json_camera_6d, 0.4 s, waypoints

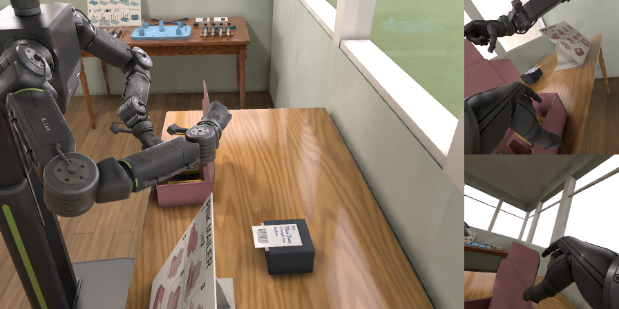R -57 -98 1112, -11 8 99, 46 -88 12, 44, tips 13 1 105, 12 78 105, 5 37 62, -8 34 56, -18 32 50. L -234 47 1240, 5 98 19, -77 -8 63, 44, tips 13 0 105, 13 -78 106, 5 -37 62, -8 -34 55, -18 -33 50. Base. Camera 1567, -1 -85 -53
{"right": {"position": [-0.057, -0.098, 1.112], "rotation": [-0.884, -0.464, -0.058, 0.455, -0.882, 0.121], "gripper": 0.044, "thumb": [0.013, 0.001, 0.105], "index": [0.012, 0.078, 0.105], "middle": [0.005, 0.037, 0.062], "ring": [-0.008, 0.034, 0.056], "little": [-0.018, 0.032, 0.050]}, "left": {"position": [-0.234, 0.047, 1.240], "rotation": [-0.632, 0.184, -0.753, -0.773, -0.082, 0.629], "gripper": 0.044, "thumb": [0.013, 0.000, 0.105], "index": [0.013, -0.078, 0.106], "middle": [0.005, -0.037, 0.062], "ring": [-0.008, -0.034, 0.055], "little": [-0.018, -0.033, 0.050]}, "base": [0.000, 0.000, 0.000]}

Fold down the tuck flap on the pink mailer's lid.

{"right": {"position": [-0.061, -0.097, 1.143], "rotation": [-0.943, -0.319, -0.092, 0.315, -0.947, 0.062], "gripper": 0.044, "thumb": [0.013, 0.001, 0.105], "index": [0.012, 0.078, 0.105], "middle": [0.005, 0.037, 0.062], "ring": [-0.008, 0.034, 0.056], "little": [-0.018, 0.032, 0.050]}, "left": {"position": [-0.241, 0.073, 1.255], "rotation": [-0.632, 0.186, -0.753, -0.773, -0.081, 0.629], "gripper": 0.044, "thumb": [0.013, -0.001, 0.105], "index": [0.012, -0.077, 0.106], "middle": [0.005, -0.037, 0.062], "ring": [-0.008, -0.034, 0.055], "little": [-0.018, -0.033, 0.050]}, "base": [0.000, 0.000, 0.000]}
